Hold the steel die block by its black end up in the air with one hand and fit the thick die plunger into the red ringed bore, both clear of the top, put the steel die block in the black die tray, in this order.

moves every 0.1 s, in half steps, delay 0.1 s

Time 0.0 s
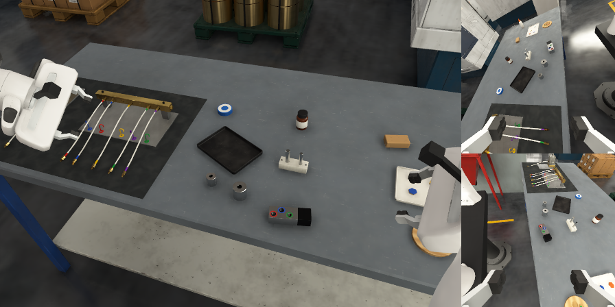C545 R572633346431557545550493586080e520573247 L411630411583555504478540411080e348572294

hold
R495504504
R490512511499498498500
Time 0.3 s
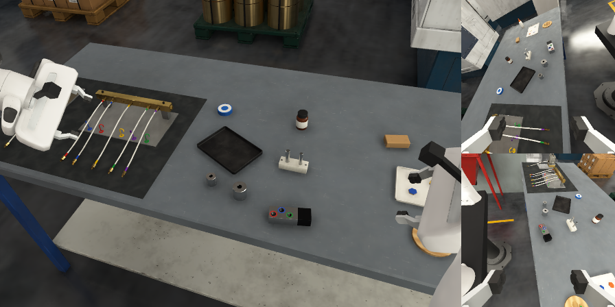C545 R572633346431557545550493586080e520573247 L411630411583555504478540411080e348572294

R480528524498492496500
R470544540496488495500
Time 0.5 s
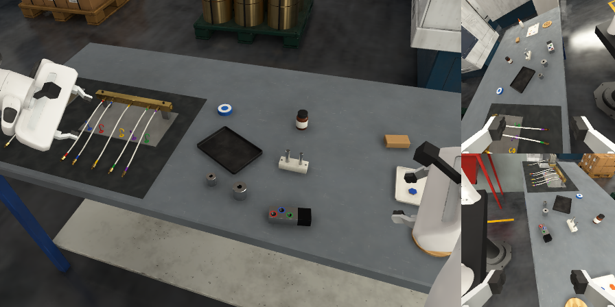C545 R570635348431558543549493587080e521573247 L410630410583555504478540411080e348572294

R458560552495486494500
R450568560495484494478
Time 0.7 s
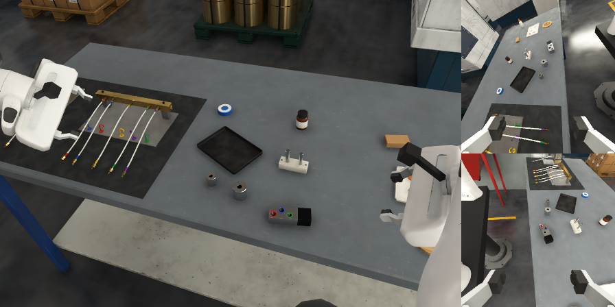C545 R566640353430560539544494589080e523572250 L411630411583555504478540411080e348572294

R446576564494482492500
R446584566494482492500
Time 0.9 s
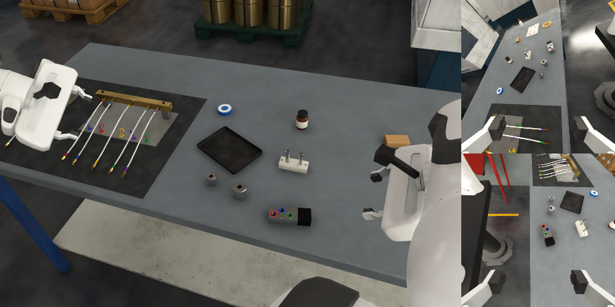C545 R561648360429563532538495592079e526572255 L411630410583555504478540411080e348572294

R446592566495484494500
R447604568495484494500
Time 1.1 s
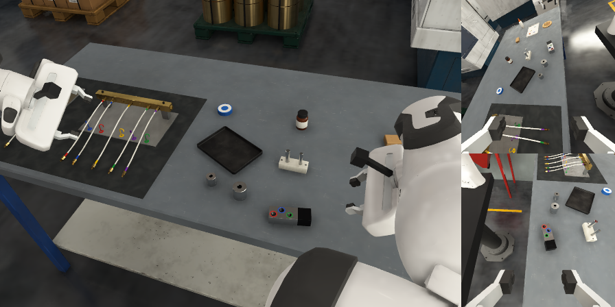C545 R555658367429566526531496595058e529572263 L410630410583555504478540411080e348572294

R446610566495482494500
R448608561495484494500
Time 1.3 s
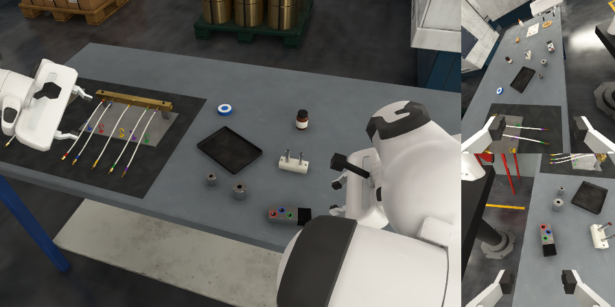C545 R549670375429568519524498597058e533573272 L411630411583555504478540411080e348572294

R458598552496488495500
R467584539498490495500
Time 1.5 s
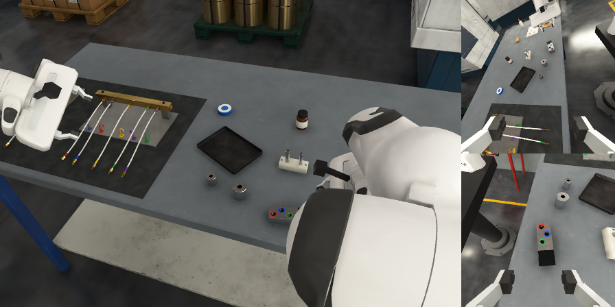C545 R542684382429569512516500599058e539577288 L411630411583555504478540411080e348572294

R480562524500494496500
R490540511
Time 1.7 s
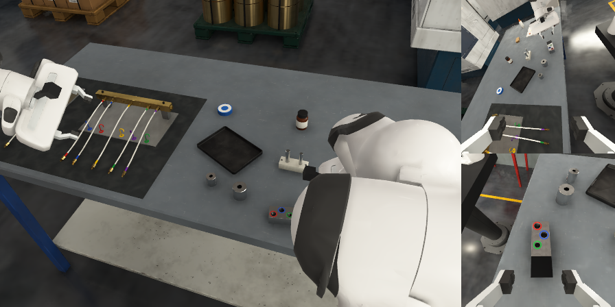C545 R539691385430571509513500599058e540580294 L411630411583555504478540411080e348572294

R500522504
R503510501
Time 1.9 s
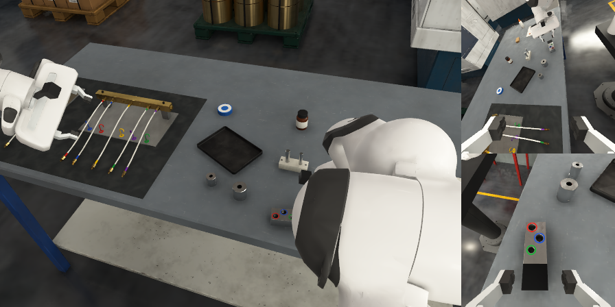C545 R539694386430571509513500599058e540581295 L410630411583555504478540411080e348572294

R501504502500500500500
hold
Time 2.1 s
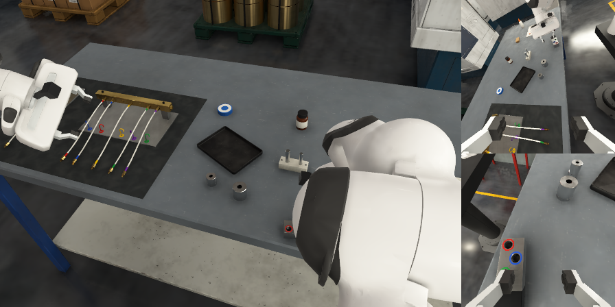C545 R539694386430571510513500599058e541581296 L410630411583555504478540411080e348572294

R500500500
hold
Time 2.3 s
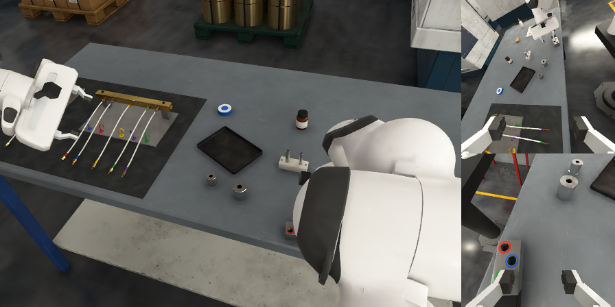C545 R539695386430571510513500599058e541581296 L411630411583555504478540411080e348572294

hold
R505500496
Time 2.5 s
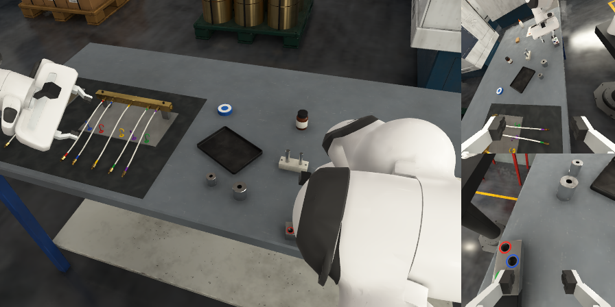C545 R539694386430571510513500599058e541581296 L411630411583555504478540411080e348572294

R508500490
R516500477
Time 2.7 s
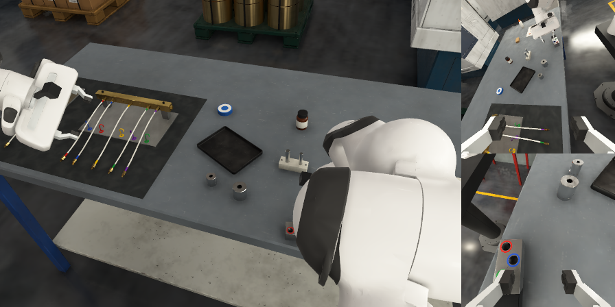C545 R540694385430571510513500599058e541581296 L411630410583555504478540411080e348572294

R526500464500498500500
R531498457
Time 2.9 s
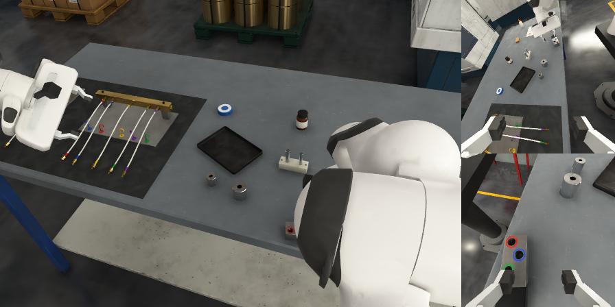C545 R543695381430571509513500599058e541580294 L410630411583555504478540411080e348572294

R532498459
R526500464498498501500
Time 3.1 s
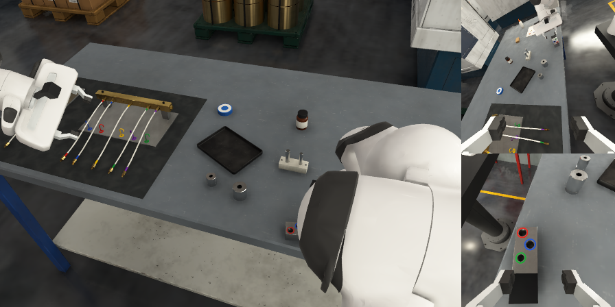C545 R546694376430571509513499599058e541579291 L410630411583555504478540411080e348572294

R519500478
R507500490
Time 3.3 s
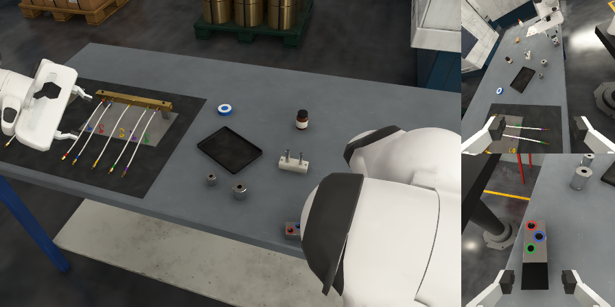C545 R549694374429570509512500599058e542579290 L411630411583555504478540411080e348572294

hold
R501500497
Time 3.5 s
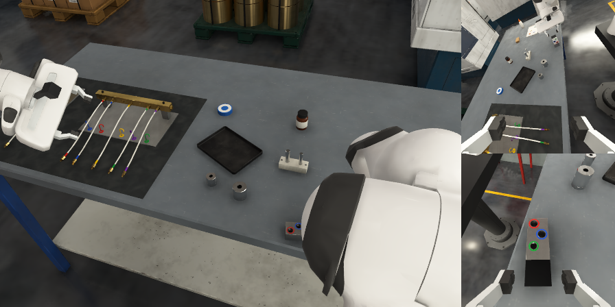C545 R549694373429570508512500599058e542579290 L411630410583555504478540411080e348572294

hold
R500500500
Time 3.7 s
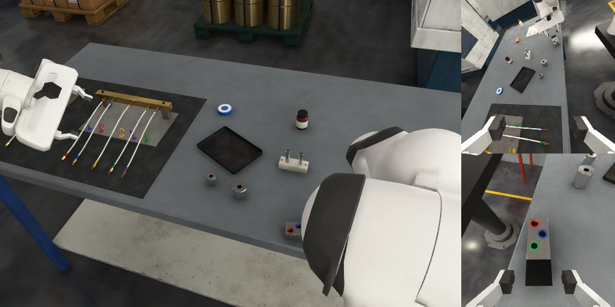C545 R549694373429570508512500599058e542579290 L411630411583555504478540411080e348572294

R498506501
R495514502
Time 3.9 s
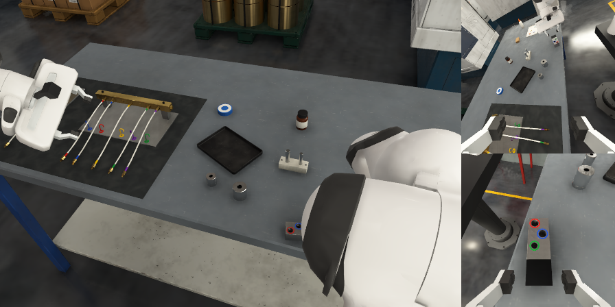C545 R549694373430570508512500599058e542579290 L410630411583555504478540411080e348572294

R492522501499498498500
R490526502
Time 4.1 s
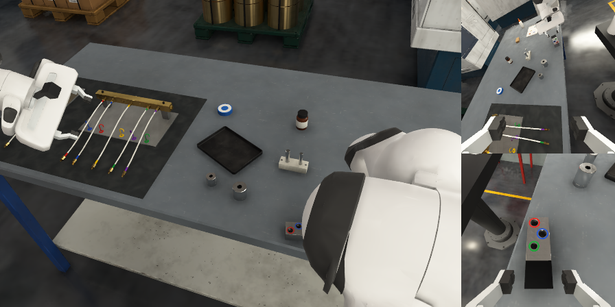C545 R548696373430571508512500599058e542579291 L411630411583555504478540411080e348572294

R487528501
R486528502
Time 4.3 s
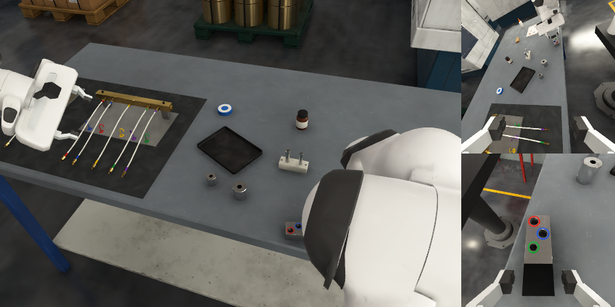C545 R547700373430571507511500599058e543580293 L411630411583555504478540411080e348572294

R487524501
R492518501
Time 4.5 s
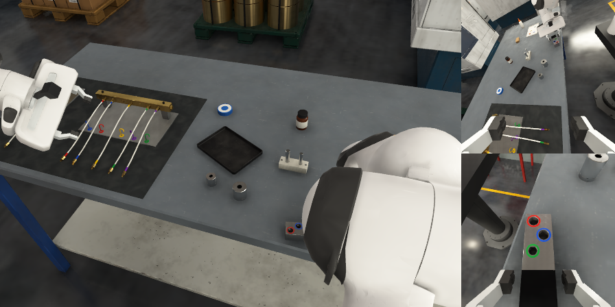C545 R545703374430571507511500599058e543581295 L411630411583555504478540411080e348572294

R496510500
R498504501
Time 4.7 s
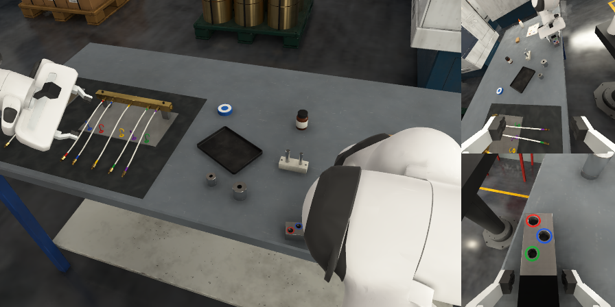C545 R545704374430571507511500599058e543581296 L411630411583555504478540411080e348572294

hold
R500500500500500500460
R500500500500500500460
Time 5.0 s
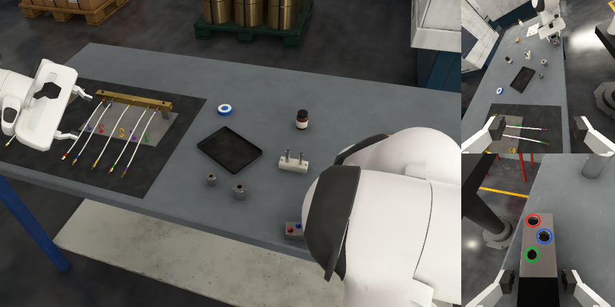C545 R544704374430571507511500599058e543582296 L410630411583555504478540411080e348572294

R500500500500500500460
hold
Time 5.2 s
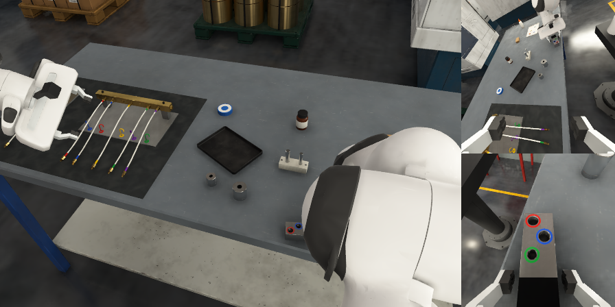C545 R544704374430571507511500599058e543582296 L410630411583555504478540411080e348572294

R500500500500500500460
R500500500500500500490
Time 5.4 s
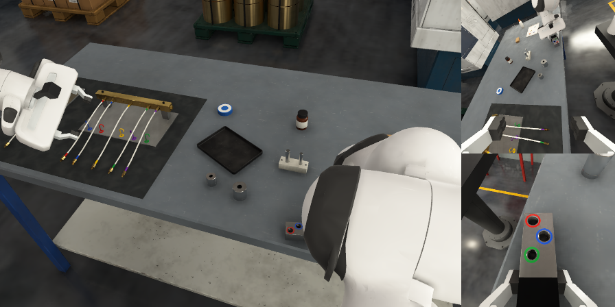C545 R544704374430571507511500599038e543582296 L411630411583555504478540411080e348572294

R500500500500500500490
R500500500500500500490
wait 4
R500494500 L512504501
R500486500 L527510506497498499500
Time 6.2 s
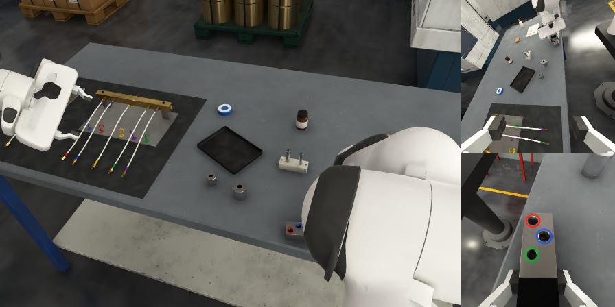C545 R544704374430571507511500599038e543581296 L411630411583555504478540411080e348572295

R501472502 L551518510495496498500
R501462502503500501500 L568524515493496499500
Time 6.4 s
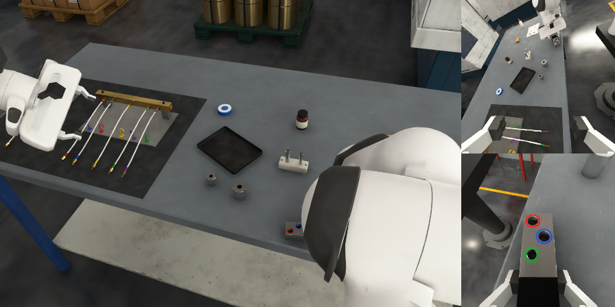C545 R544704374430571507511501599038e543581295 L413631411584555504479539410080e348572296

R504458505505500502500 L589530517491494500500
R504456509508500503500 L601536520490492498500
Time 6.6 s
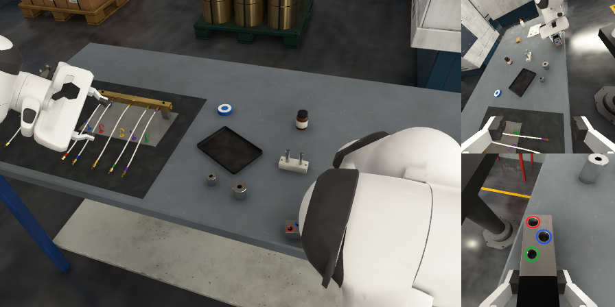C545 R544700374431572508511500599038e541580293 L421634413584555504480537409080e351571300

R508446518514500502500 L606536520492492497500
R511444528521502502500 L604538521490494498460
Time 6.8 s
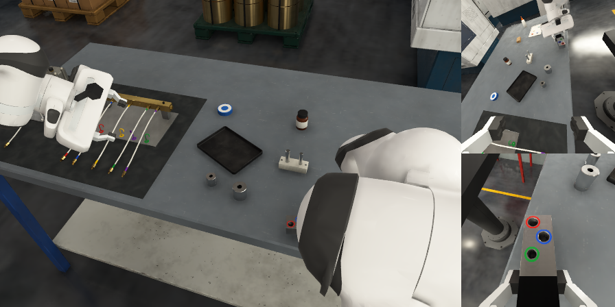C545 R545694375430571511511496599038e540578289 L435639416584554504483532407080e356572309

R514448540529502500500 L604536521490494498460
R516456550537502499500 L605538523490492498460
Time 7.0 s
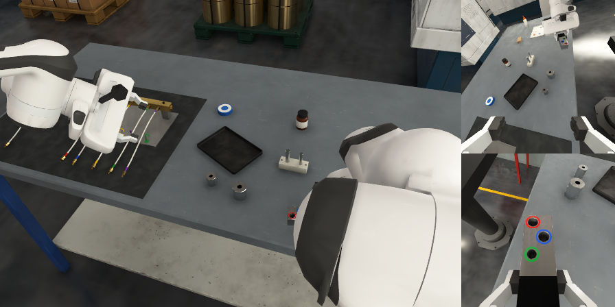C545 R546690378430570516512489599038e539577288 L443642417584554503485529406080e359573313

R517460556543502498500 L606536520492492497460
R519464557545504497500 L604536521492492497474
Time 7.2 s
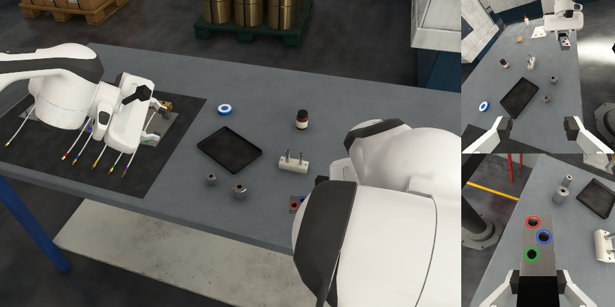C545 R547685383431568526512476596038e539577287 L455646420584554503487525404052e364576320

R518468560544504495500 L604538521490492498500
R521466561545506493500 L604536521489492496500
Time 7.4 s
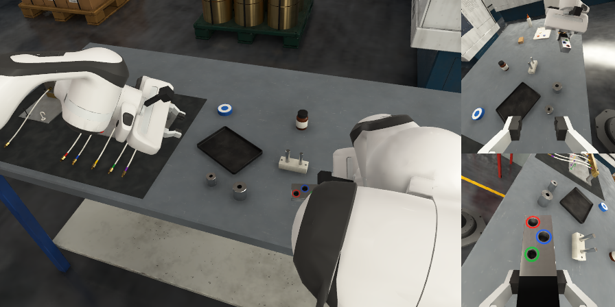C545 R549681390432563538512459590038e539577287 L467650422584553503490522403040e369579327

R519464562544508491500 L605534523491492495500
R520466559543508489500 L603538524492492497500
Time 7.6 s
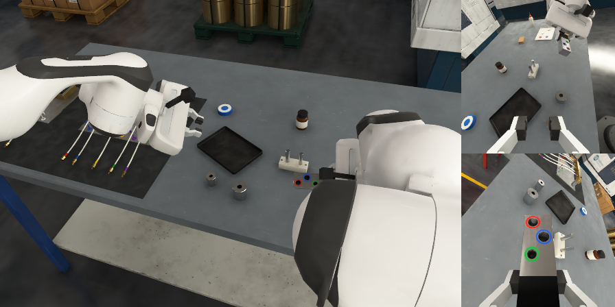C545 R551678397435558549512444582038e539577288 L478654424585553503493517402026e376584333

R518468554541506488500 L606540520492492497500
R516472545534508489500 L606542520492492497500
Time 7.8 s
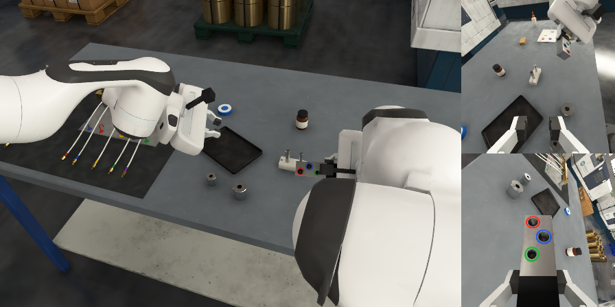C545 R553675403439552560511430571038e539578289 L490658427585552503495514401026e382590339

R513476538527508492500 L604552521491492495500
R509482529519506494500 L603562524491492495500
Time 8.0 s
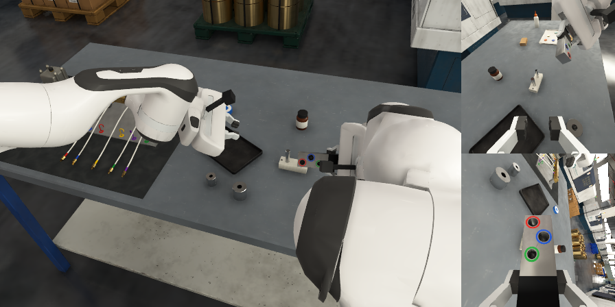C545 R555672409443546569509421560038e540578290 L502663429585552503498510401026e389598344

R504488518514502496500 L600568523492492497500
R500492509508500499500 L592568520492492497500
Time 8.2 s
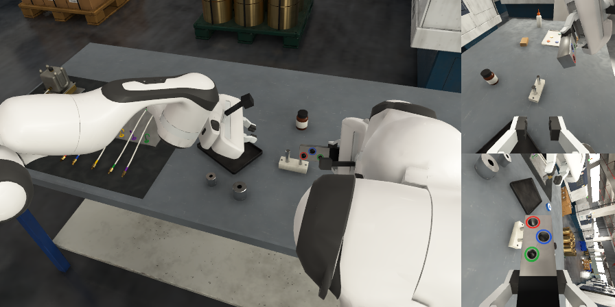C545 R557670413447542574508416553038e540579291 L516672432586552503501505400026e401615349

R501494502 L575562515494494496500
L552556514496494495500
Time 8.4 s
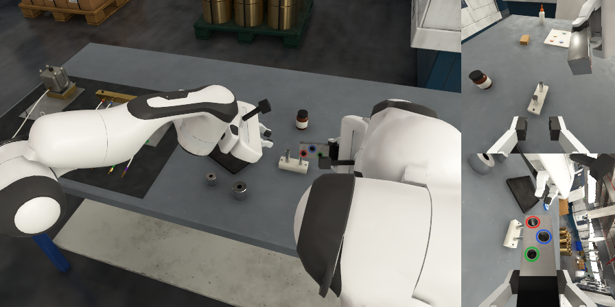C545 R557670413447540575507415551038e540579292 L523677434586552503503502400026e405621350

R500496500 L528540509
L511530506
